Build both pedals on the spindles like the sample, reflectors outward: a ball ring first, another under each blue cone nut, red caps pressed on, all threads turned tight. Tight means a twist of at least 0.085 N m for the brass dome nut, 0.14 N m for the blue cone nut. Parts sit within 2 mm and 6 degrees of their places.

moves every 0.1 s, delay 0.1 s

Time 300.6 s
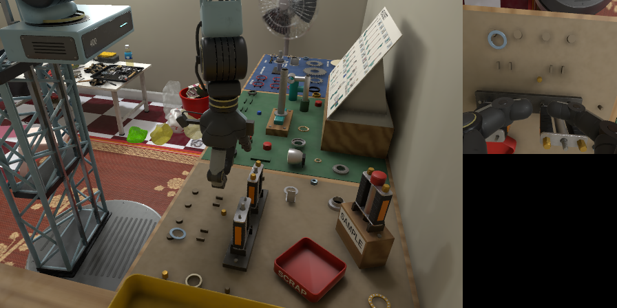C533 R494622415499600500520500598018t500478658i530625657m500520660r470624658e478448466

R499541501e505525467
R500526500e498514473
R500512500
R500504500
hold
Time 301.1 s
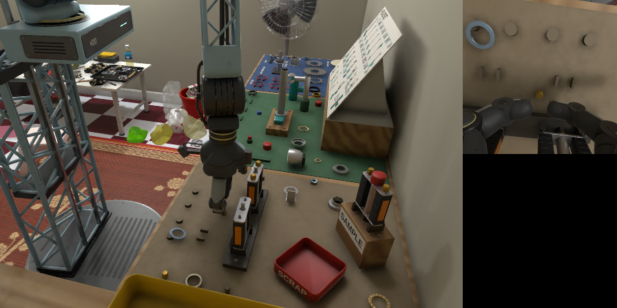C533 R494637416500600500518500598018t500478658i530624657m500520660r470624658e481459451

hold
R500513500e498507487
R500525500e498516475
R500527499e498518474
R500520500e497513480
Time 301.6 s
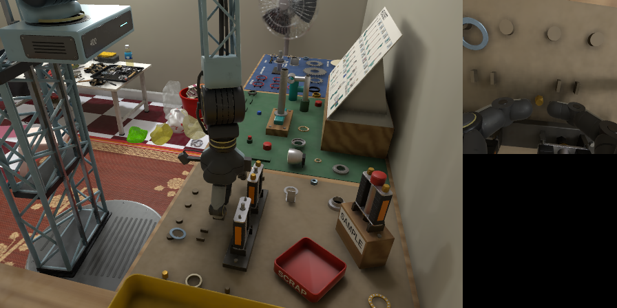C533 R493642416499600500518500598018t500478658i530624657m500520660r470624658e481463446

R500511501e497507488
R500505500
hold
Rt500500501
Rt500501501m500499501
Rt500504501m500496501
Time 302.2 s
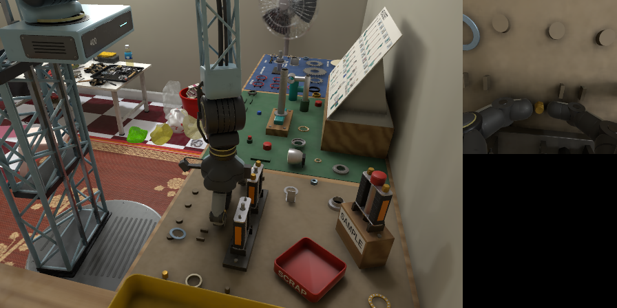C533 R493647415500600500518500598018t500478657i530624657m500519659r470624658e480467440

hold
Rt500504500m500496500
Rt500504500m500496500
Rt500500501m500499500
Rt500499499i500498501m500498499r500499500
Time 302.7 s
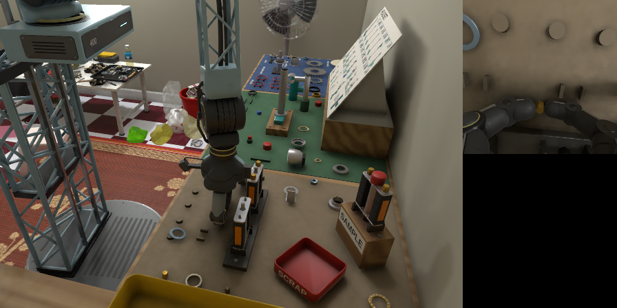C533 R494647415500600500518500598010t500482657i530624657m500515659r470624658e480467440

Rt500500499i500494505m500497499r500496503
Rt500501499i500493506r500494505
Ri500492506r500495504
Ri500492506r500495504
hold
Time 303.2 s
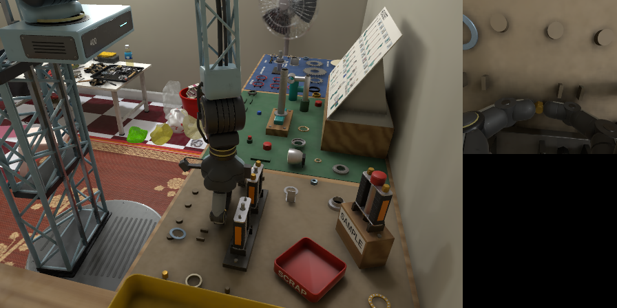C533 R494647416500600501518499598009t500482657i530619662m500514659r470619662e479467439

Rt500502500i500492506m500497499r500496503
R499501499
R499493499i500492506e498491506
R500483499t500502499i500492505e495482510
R500467499i500493504m500497499e492470521
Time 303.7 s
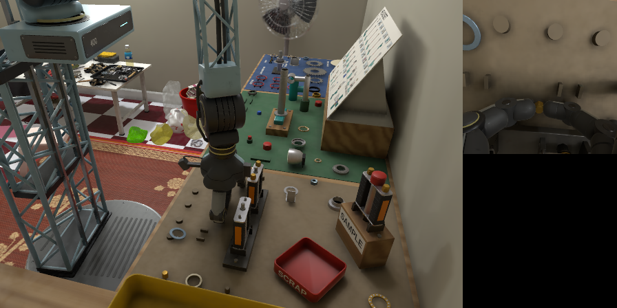C533 R493645415500600501518499598009t500482658i530612667m500514660r470612667e478465438

R500454501i500495503e489461530
R500444500e485455536
R501441498500501501500e483455538
R506443491501507501500e486463537
R512451482501516500500e492475533
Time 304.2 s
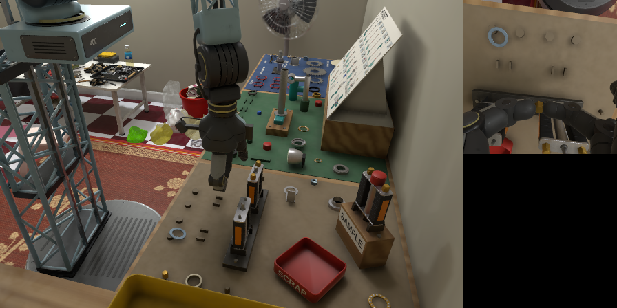C533 R494618415500600500519500598008t500482657i530606671m500514660r470610669e471446452

R522471468501526500500e506497520
R529490458501534500500
R529502459501533501500
R523506467500527500500
R514509479499517499500
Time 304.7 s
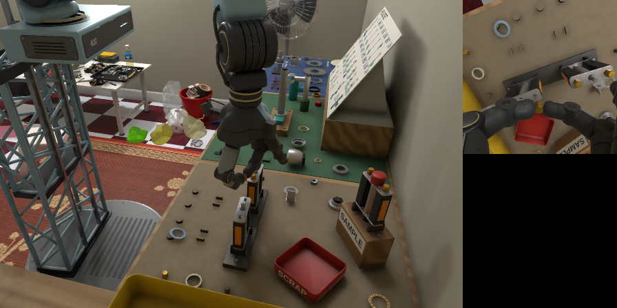C533 R506608398500600502564498577008t500482657i530606671m500514660r470610669e474446459

R507512488499509499500
R503510495500504500500
R501504499
hold
hold
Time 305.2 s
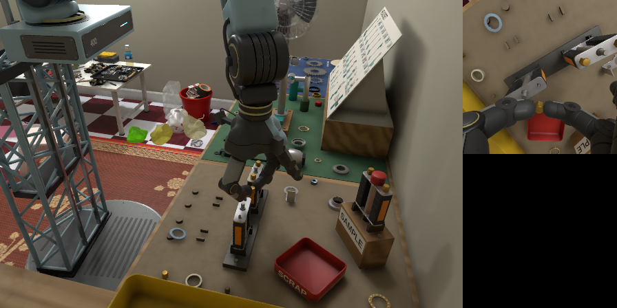C533 R509611393501600502574498568008t500482657i530606671m500514660r470610669e479452457

R496506503
R493510507499500500500
R492513508
R494512507e502502501
R496511504e502503500
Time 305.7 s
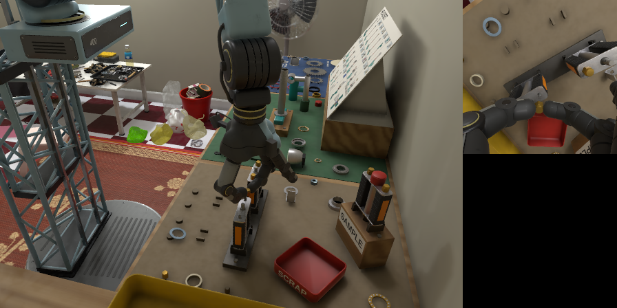C533 R507614395501600500574499568008t500482657i530606671m500514660r470610669e479453457

R499509502e501503499
R500507500e501502498
R500505500500503500500e502502500
R500503500500518500500e506504508
R500502500500534500500
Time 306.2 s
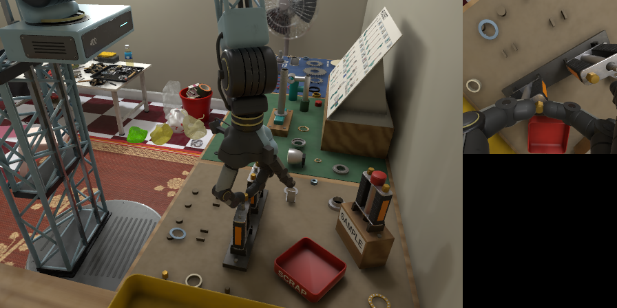C533 R506618396501600500575499567008t500482657i530606671m500514660r470610669e480455456

R501502500500542500500e513509520
R501502500500543500500
R500501499500543500500e514511523
R499501499500544500500
R500502499500544500500
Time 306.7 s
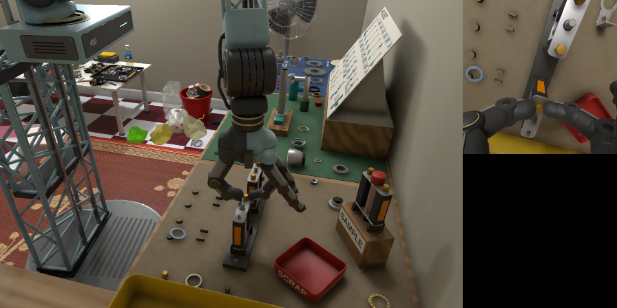C533 R506619396501600500600499501008t500482657i530606671m500514660r470610669e487460466

R500502499500543500500
R500502500500543500500e512513520
R500501500499543500500
R500502500500543500500
R499502499500541500500t500502500m500496498e508513515
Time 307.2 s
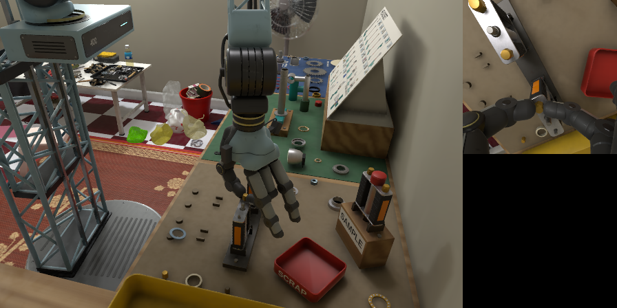C533 R506619396500600499564499423008t500482657i530606671m500514660r470610669e493467475

R499502499500526500500
hold
R499501499500501500500
hold
hold
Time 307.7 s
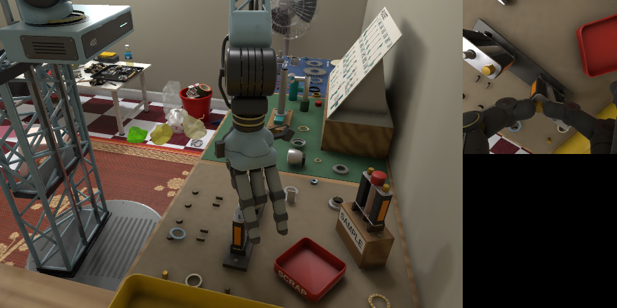C533 R506619395500600499537499407008t500482658i530606671m500514659r470610669e495471479

R500502500500498500500t500501500m500497499r500503498
R500501500500493500500m500499500r500501499
R500501500500478500500t500499500m500501500r500501500
R500501500500464500500e493488489
R500500500501456500500t500499500r500499501
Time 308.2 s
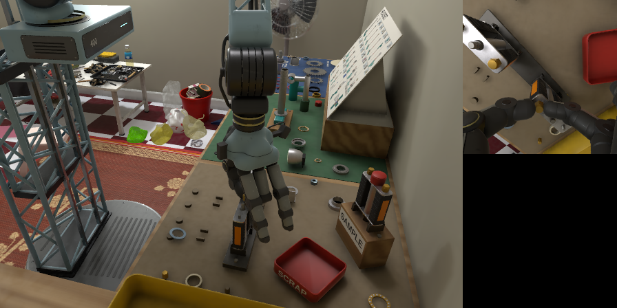C533 R506619395500600499557499418010t500482658i530606671m500515660r470611668e494469478

R500500501501454501500r500499501
R500499501500454501500e488485485
R500499500500453500500e488486486
R500499501500453500500
R499499500501452500500
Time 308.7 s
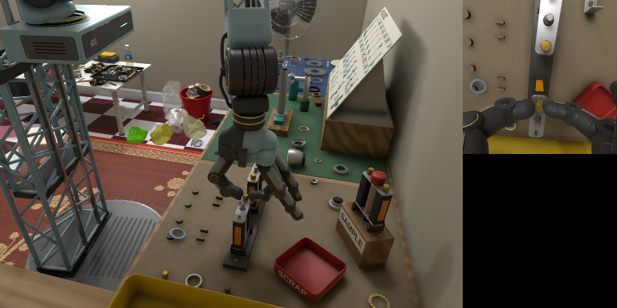C533 R506618396500600499599500488011t500481658i530606671m500515660r470609669e489462469

R500499500501451500500t500503500i500519486m500498500r500515487e485485480
R500499500500450500500t500505500m500495500
R500500501500456500500t500505500
R500500500500476500500t500499500m500500501
R500501500500500500500t500501499i500501500m500498498r500506495
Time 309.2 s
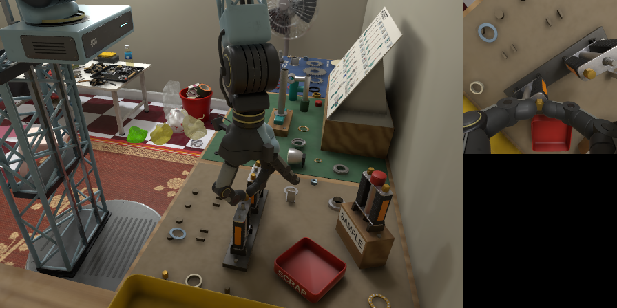C533 R506617396500600500575500566006t500484658i530623658m500513661r470618663e481455458

R500502501500525500500t500502498i500494505m500495497r500502498e509505513
R500502500500543500500i500493506m500496497r500499500
R500501500500549500500t500503499i500494505r500496503
R500501499500549500500i500499501m500495498r500492506e514513522
R500501499500549500500i500499501m500494498r500492506
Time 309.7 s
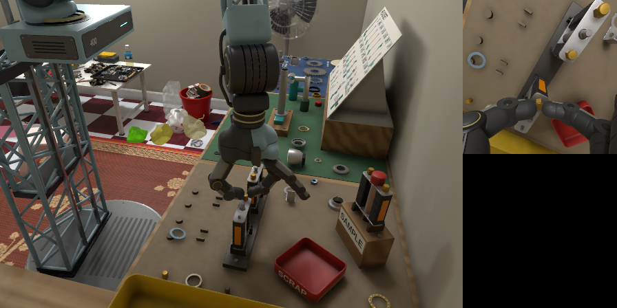C533 R506617396500600500599500513006t500484658i530614666m500513659r470618662e485458464

R500502500500548500500t500504498i500498501m500493497r500492506
R499502499500547500500t500505498i500496503r500492505e512513518
R499502499500546500500t500505497i500496503r500492505
R500502500500545500500i500494504r500492505e511514517
R499502499500544500500i500497502r500492504
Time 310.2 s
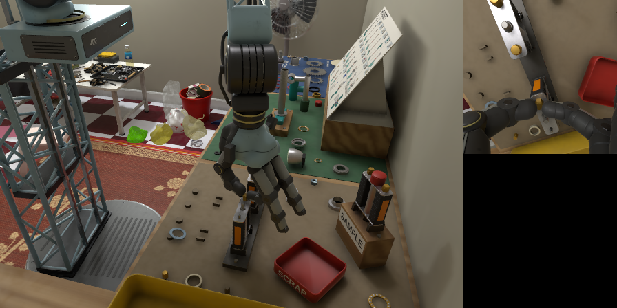C533 R506617396500600500579500439005t500484658i530612668m500513660r470607670e492465474

R499502499500544500500e509513516
R499502500500545500500i500499501r500496502
R499502500500528500500t500503498m500496498r500500501
R499502500500494500500t500501500i500499500m500499500r500503499e499498499
R500502500500466500500t500499500m500501500
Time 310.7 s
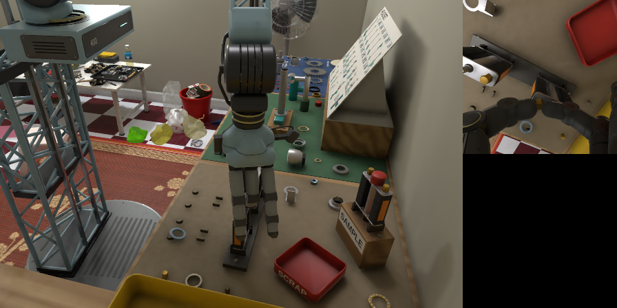C533 R506617395500600500517500401005t500484658i530607671m500513660r470599675e496471481

R501502500500455500500e491486487
R500501500500454500500t500498500m500502500
R500501500500455500500t500498500i500501500e490486487
R500501500500454500500t500497500m500503500
R501501501500454500500t500499500i500503498r500504497e489486485
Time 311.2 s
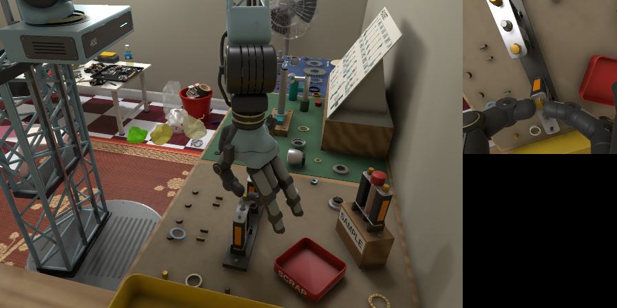C533 R506617395500600500583500445009t500482658i530608670m500515660r470602674e492465474

R500500500500453500500i500509493r500513491
R500500501500452500500r500515490e488486483
R500501500500452500500t500502500i500515488m500499500r500519486
R500501500500452500500t500505500m500495500
R499501500500451500500t500505500i500507494e485487480
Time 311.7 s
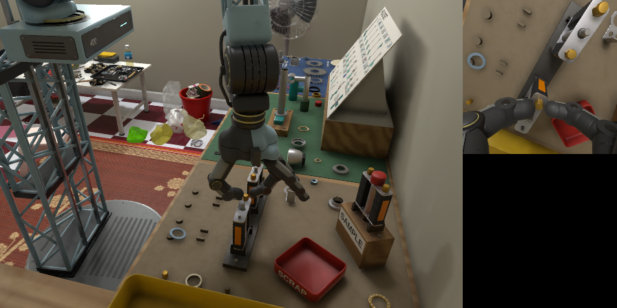C533 R506617396500600500598500521012t500481658i530618663m500517660r470617663e485458465

R499500501500461500500t500505500m500495500
R500501501500480500500t500500499m500499499
Rt500501498i500497503m500496497r500497503
Rt500502497i500493506m500494496r500493506
Rt500504497m500494496
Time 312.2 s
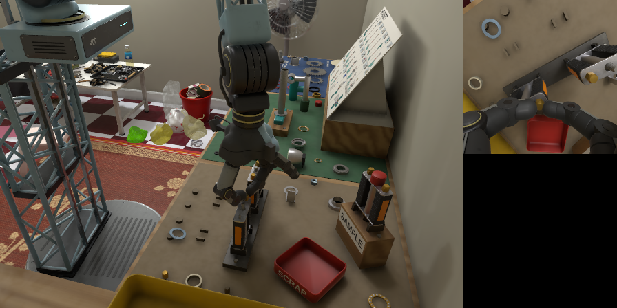C533 R506617396500600500573500568006t500484658i530624657m500514660r470624657e481455458

R500501500500512500500t500505497i500492506m500492496r500492506
R500501500500531500500i500492506r500492506e509506515
R500501501500545500500i500492506r500492506
R500501500500549500500i500492505r500492505e515512523
R500501500500549500500i500492505r500492505
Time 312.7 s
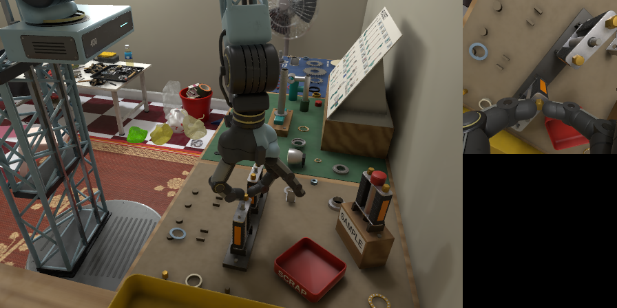C533 R506617396500600500593500536006t500484658i530613667m500513660r470612667e484457463

R500501499500548500500i500492505r500492505
R500501500500547500500i500492505r500492505e512513520
R499501499500547500500
R500501500500546500500
R500501500500545500500e510513517
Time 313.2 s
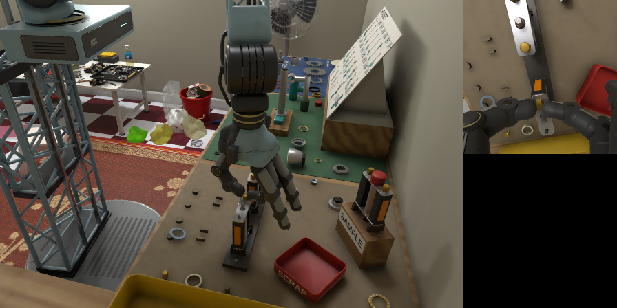C533 R506617396500600500582500443006t500484658i530601674m500513660r470600674e491464473

R499501500500545500500
R499501500500545500500e509514516
R499501499500544500500m500493497
R499501499500521500500t500502499m500497499
R500501500500486500500t500499500m500500499
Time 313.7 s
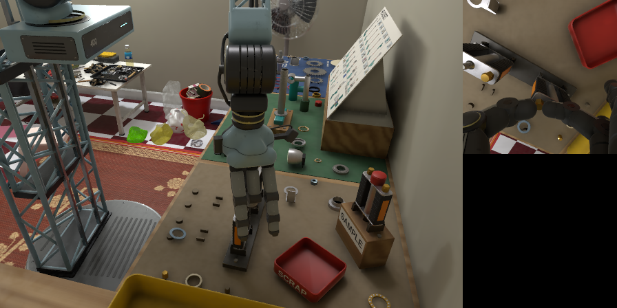C533 R506617395500600500517500401006t500484658i530600675m500513660r470600675e496472481

R500501500500463500500m500501500e494488491
R500501500500455500500
R500501501500454500500t500498500m500502500e491486487
R501501501500455500500t500498500m500502500
R500501501500455500500i500507496m500502500r500507496
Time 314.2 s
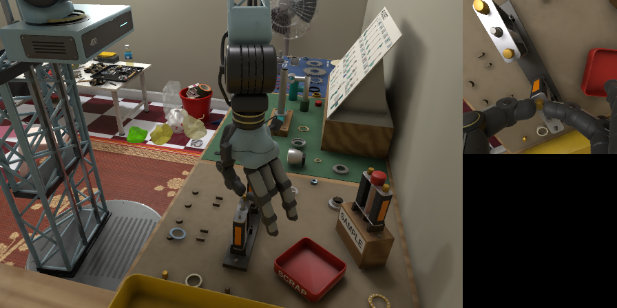C533 R506617396500600500576500434009t500482658i530600675m500514660r470600675e493467476

R501500500500454500500e488485485
R499501500500453500500i500513491r500514491
R500501501500452500500i500513491m500501500r500513491e488486483
R500501500500451500500t500503500i500518486m500498500r500518486
R500501500500451500500t500505500m500495500e486487481
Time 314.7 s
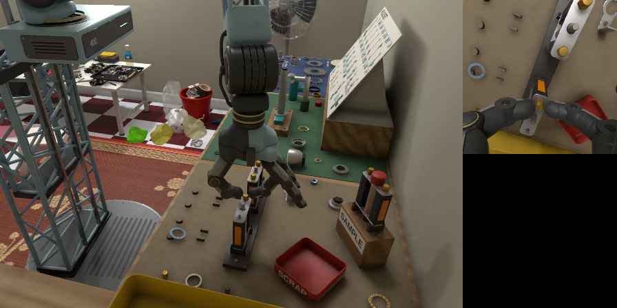C533 R506617396500600500600500506011t500481658i530612667m500516660r470612667e487460467

R499501500500451500500r500508493
R500500501500465500500t500501500m500495500
R500501500500487500500t500500499i500500501m500498498r500500501
R500502500500514500500t500502498i500495505m500495497r500495505e505503508
R500502500500536500500t500503497i500493506m500495496r500493506
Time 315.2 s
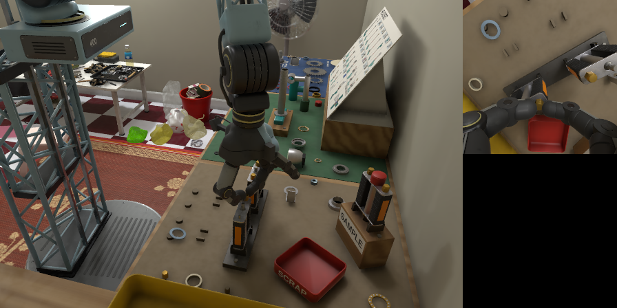C533 R506617396500600500576500565006t500484658i530625657m500513660r470625657e481455459

R500501500500547500500t500505498i500491508m500494497r500491507e515511522
R500501500500550500500t500505498i500491507m500493497r500491507
R500501500500549500500i500494505r500494504e514513522
R500501499500548500500i500495504r500498502
R500501499500547500500i500496503r500499500e512514519
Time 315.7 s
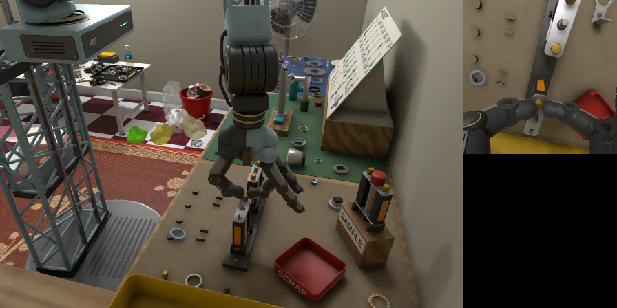C533 R506617396500600500599500486005t500484658i530612667m500513660r470608670e488461469

R500501499500546500500
R499501500500545500500i500498501r500499500
R499501499500545500500r500494503e509513516
R499501499500545500500r500492504
R499502500500545500500i500497502r500493504
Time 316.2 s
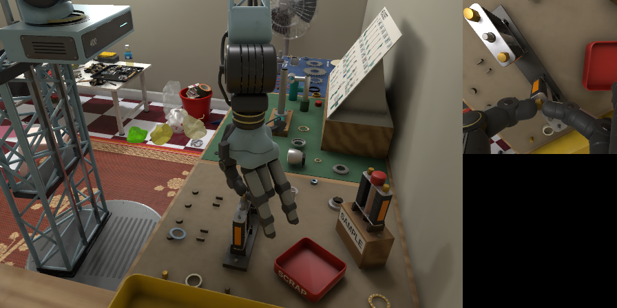C533 R506617395500600500555500416005t500484658i530608670m500513660r470604672e494468477

R499502500500541500500t500504498m500494497r500496502e508512514
R499501500500511500500t500501499i500499501m500498499r500501499
R500502500500477500500t500499500i500501499m500501500r500504498
R500501499500458500500e492486489
R500501500500454500500t500499500i500502498m500501500
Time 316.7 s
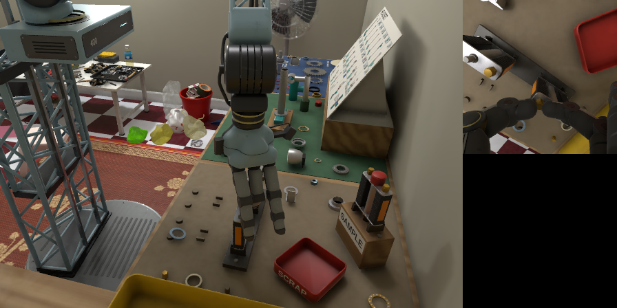C533 R506617395500600501539500408006t500484658i530606672m500513660r470602673e496471480

R501501501500455500500t500498500m500502500e491486488
R500501500500455500500t500497500i500508495m500503500
R500501500500454500500t500498500i500509494r500504498
R501500501500453500500i500507495r500508495e488484485
R500501501500453500500i500511492r500513491
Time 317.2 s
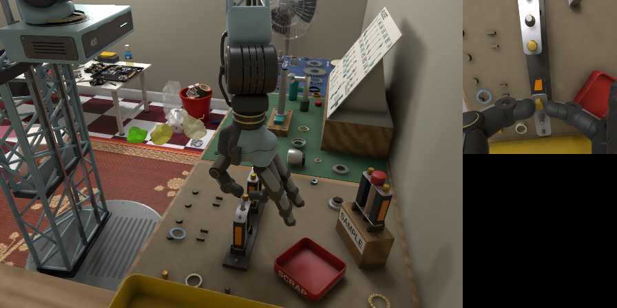C533 R506617396500600500595500468012t500481658i530607671m500516660r470606671e490464472

R500501501500452500500i500510493r500512491e488486483
R499501500500452500500t500504500i500517486m500497500r500514489
R500501500500451500500t500505500m500495500e486487481
R500501501500453500500t500505500i500508493m500495500
R500500501500470500500t500501500m500495500
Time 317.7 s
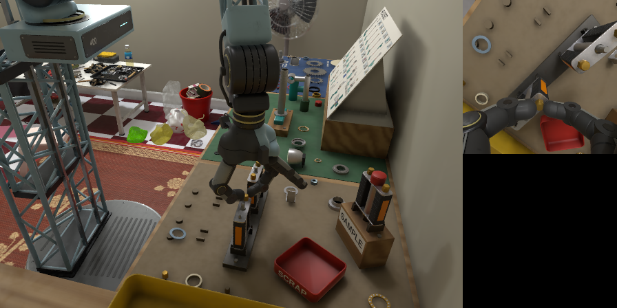C533 R506617396500600500584500554007t500484658i530623659m500514660r470624658e484457462

R500501500t500501499i500501500m500497498
Rt500502497i500494505m500495496r500497503
Rt500504497i500493506m500493495r500492507
Ri500490508r500491508
Rt500505497i500493505m500492496r500491507
